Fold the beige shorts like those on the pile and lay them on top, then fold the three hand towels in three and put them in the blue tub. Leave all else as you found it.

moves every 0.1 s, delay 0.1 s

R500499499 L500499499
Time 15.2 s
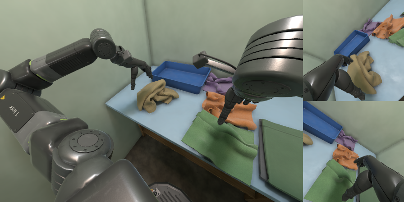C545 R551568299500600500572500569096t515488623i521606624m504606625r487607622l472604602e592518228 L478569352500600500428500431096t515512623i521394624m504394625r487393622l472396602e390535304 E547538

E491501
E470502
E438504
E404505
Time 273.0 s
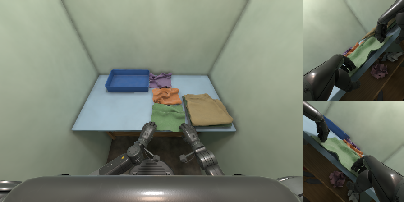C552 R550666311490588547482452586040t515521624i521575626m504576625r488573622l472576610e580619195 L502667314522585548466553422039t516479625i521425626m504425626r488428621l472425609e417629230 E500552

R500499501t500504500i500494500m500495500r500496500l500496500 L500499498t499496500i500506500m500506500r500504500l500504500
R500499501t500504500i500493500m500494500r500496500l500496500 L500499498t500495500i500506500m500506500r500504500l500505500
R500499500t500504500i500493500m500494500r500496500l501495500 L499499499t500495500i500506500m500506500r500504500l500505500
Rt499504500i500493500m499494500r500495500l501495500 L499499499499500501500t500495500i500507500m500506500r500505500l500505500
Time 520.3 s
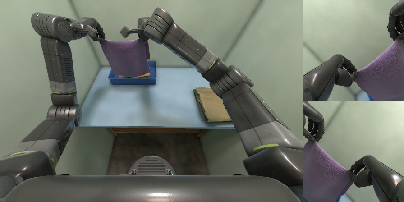C554 R487557384486584552476446581001t516544622i524560626m504560626r487552622l472554609e567562312 L436557384509584553486554417000t516455621i520441625m504441626r488447622l473445609e413592295 E500552

hold
R501499499 L501499499
hold
L502499499
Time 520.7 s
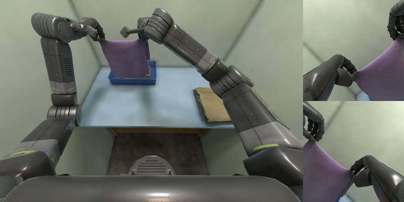C554 R487557384486584552476446581001t516544622i524560626m504560626r487552622l472554609e567563312 L436557384509584553486554417000t516455621i520441625m504441626r488447622l473445609e413592295 E500552

hold
hold
hold
hold
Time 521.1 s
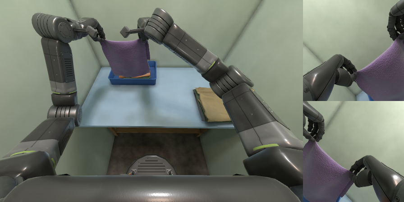C554 R487557384486584552476446581001t516544622i524560626m504560626r487552622l472554609e567563312 L436557384509584553486554417000t516455621i520441625m504441626r488447622l473445609e413592295 E500552

hold
hold
hold
hold
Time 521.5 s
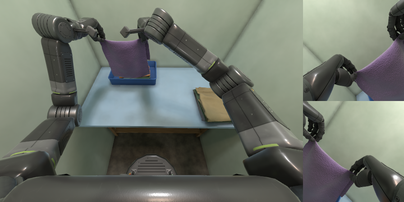C554 R487557384486584552476446581001t516544622i524560626m504560626r487552622l472554609e567563312 L436557384509584553486554417000t516455621i520441625m504441626r488447622l473445609e413592295 E500552

hold
hold
hold
hold
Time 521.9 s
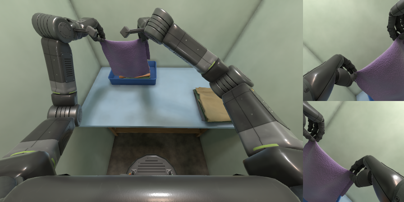C554 R487557384486584552476446581001t516544622i524560626m504560626r487552622l472554609e567563312 L436557384509584553486554417000t516455621i520441625m504441626r488447622l473445609e413592295 E500552

hold
hold
hold
hold
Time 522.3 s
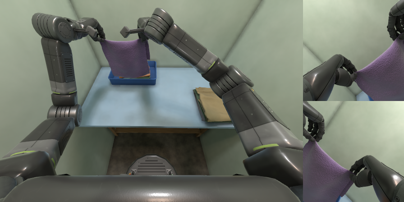C554 R487557384486584552476446581001t516544622i524560626m504560626r487552622l472554609e567563312 L436557384509584553486554417000t516455621i520441625m504441626r488447622l473445609e413592295 E500552

hold
hold
hold
hold
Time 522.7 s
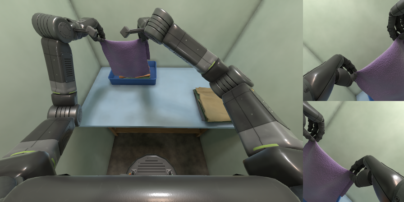C554 R487557384486584552476446581001t516544622i524560626m504560626r487552622l472554609e567563312 L436557384509584553486554417000t516455621i520441625m504441626r488447622l473445609e413592295 E500552

hold
hold
hold
hold
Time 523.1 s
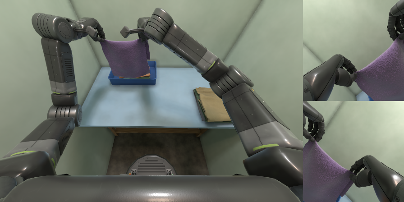C554 R487557384486584552476446581001t516544622i524560626m504560626r487552622l472554609e567563312 L436557384509584553486554417000t516455621i520441625m504441626r488447622l473445609e413592295 E500552

B502500500
B510501500
B523501500
B535502500
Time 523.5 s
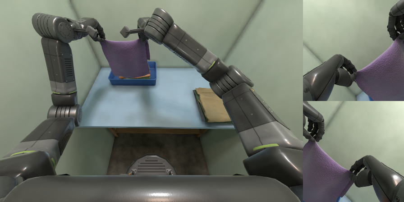C553 R487556384486584552476446581001t516544622i524560626m504560626r487552622l472554609e567563313 L436556385509584554486555417000t516455621i520441625m504441626r488447622l473445609e413592296 E500552

B545502499
B548503499
B546502500
B538502500
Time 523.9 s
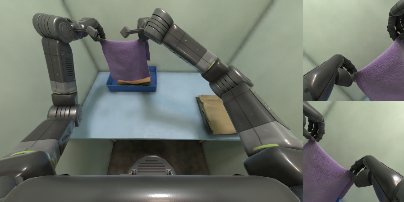C554 R487557384486585551476447581001t516544622i524560626m504560626r487552622l472554609e567563309 L436558385509584553486554417000t516455621i520441625m504441626r488447622l473445609e413592292 E500552

L502495493 B526501500
B513501500
hold
hold
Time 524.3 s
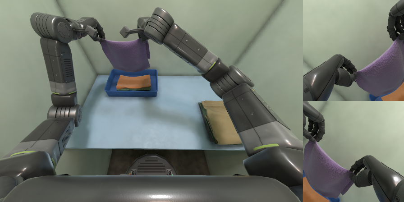C554 R487557382486584552476446581001t516544622i524560626m504560626r487552622l472554609e568562310 L437557383509584553486554417000t516455621i520441625m504441626r488447622l473445609e413592293 E500552

hold
L501501503
hold
hold
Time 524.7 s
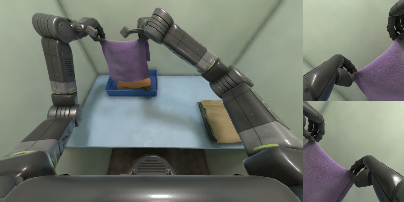C554 R487557384486584552476446581001t516544622i524560626m504560626r487552622l472554609e567563312 L436557385509584553486554417000t516455621i520441625m504441626r488447622l473445609e413592296 E500552

hold
hold
hold
hold
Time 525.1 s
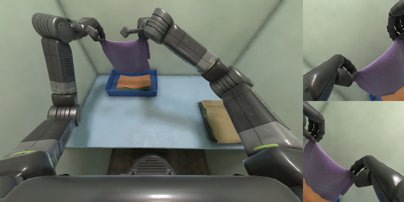C554 R487557384486584552476446581001t516544622i524560626m504560626r487552622l472554609e567563312 L436557384509584553486554417000t516455621i520441625m504441626r488447622l473445609e413592295 E500552

hold
hold
hold
hold
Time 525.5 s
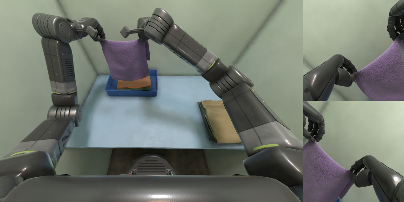C554 R487557384486584552476446581001t516544622i524560626m504560626r487552622l472554609e567563312 L436557384509584553486554417000t516455621i520441625m504441626r488447622l473445609e413592295 E500552

hold
R502499503 L501498503
R503499508 L502498508
R504499514 L502499514
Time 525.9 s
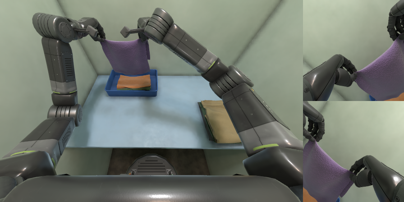C554 R488557385486584552476446581001t516544622i524560626m504560626r487552622l472554609e567563312 L436557385509584553486554417000t516455621i520441625m504441626r488447622l473445609e413592296 E500552

R505498519 L502499517
R505498521501500501500 L501499519
R505498521 L501498520501500500500
R504499520 L501499520
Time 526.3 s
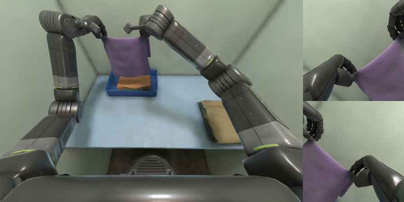C554 R489557392485584552477446581001t516544622i524560626m504560626r487552622l472554609e566562312 L437557393509584553486554417000t516455621i520441625m504441626r488447622l473445609e415589298 E500552

R503499520 L502498519
R503500520 L502499520
R503501520 L501500520
R502502520 L500502520
